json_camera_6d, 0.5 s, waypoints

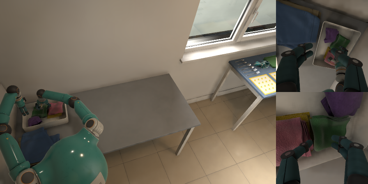R -857 144 1758, -31 57 77, -93 -3 -35, 50, tips 0 -34 145, 12 33 146, -12 33 147. L -867 143 1491, -8 65 75, -53 -67 52, 48, tips 0 33 146, 12 -32 147, -12 -32 147. Base. Camera 1567, 7 -65 -76
{"right": {"position": [-0.857, 0.144, 1.758], "rotation": [0.179, 0.825, -0.537, -0.935, -0.028, -0.354], "gripper": 0.050, "thumb": [0.000, -0.034, 0.145], "index": [0.012, 0.033, 0.146], "middle": [-0.012, 0.033, 0.147]}, "left": {"position": [-0.867, 0.143, 1.491], "rotation": [-0.845, 0.354, -0.400, -0.528, -0.668, 0.524], "gripper": 0.048, "thumb": [0.000, 0.033, 0.146], "index": [0.012, -0.032, 0.147], "middle": [-0.012, -0.032, 0.147]}, "base": [0.000, 0.000, 0.000]}

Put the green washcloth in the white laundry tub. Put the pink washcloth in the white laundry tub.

{"right": {"position": [-0.843, 0.114, 1.709], "rotation": [0.212, 0.817, -0.536, -0.945, 0.031, -0.326], "gripper": 0.050, "thumb": [0.000, -0.034, 0.145], "index": [0.012, 0.033, 0.146], "middle": [-0.012, 0.033, 0.147]}, "left": {"position": [-0.867, 0.143, 1.491], "rotation": [-0.845, 0.354, -0.400, -0.528, -0.668, 0.524], "gripper": 0.048, "thumb": [0.000, 0.033, 0.146], "index": [0.012, -0.032, 0.147], "middle": [-0.012, -0.032, 0.147]}, "base": [0.000, 0.000, 0.000]}
